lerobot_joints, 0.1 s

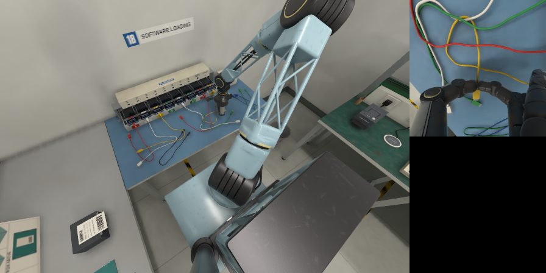R joints 68 41 39 122 -53 30 37, 518 -330 848, 7 -4 -100, 89 -44 8, 0, tips 0 -13 158, 30 117 164, 0 9 161, -30 111 167. Torso joints 494. Base. Camera -4 163 1631, 44 -30 -85, -57 -82 0
{"j1.pos": 68.5, "j2.pos": 40.7, "j3.pos": 39.4, "j4.pos": 122.1, "j5.pos": -53.2, "j6.pos": 30.0, "j7.pos": 36.6, "grip.pos": 0, "thumb_x.pos": 0.0, "thumb_y.pos": -12.9, "thumb_z.pos": 157.8, "index_x.pos": 30.3, "index_y.pos": 116.8, "index_z.pos": 163.9, "middle_x.pos": 0.0, "middle_y.pos": 8.6, "middle_z.pos": 160.7, "ring_x.pos": -30.3, "ring_y.pos": 111.4, "ring_z.pos": 167.0, "t1.pos": 493.9, "forward.pos": 0.0, "left.pos": 0.0, "turn_left.pos": 0.0}

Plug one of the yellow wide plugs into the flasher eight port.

{"j1.pos": 68.7, "j2.pos": 40.7, "j3.pos": 39.7, "j4.pos": 122.0, "j5.pos": -52.7, "j6.pos": 30.3, "j7.pos": 36.1, "grip.pos": 0, "thumb_x.pos": 0.0, "thumb_y.pos": -10.9, "thumb_z.pos": 156.5, "index_x.pos": 30.3, "index_y.pos": 118.4, "index_z.pos": 162.9, "middle_x.pos": 0.0, "middle_y.pos": 2.5, "middle_z.pos": 157.3, "ring_x.pos": -30.3, "ring_y.pos": 112.1, "ring_z.pos": 166.7, "t1.pos": 493.8, "forward.pos": 0.0, "left.pos": 0.0, "turn_left.pos": 0.0}
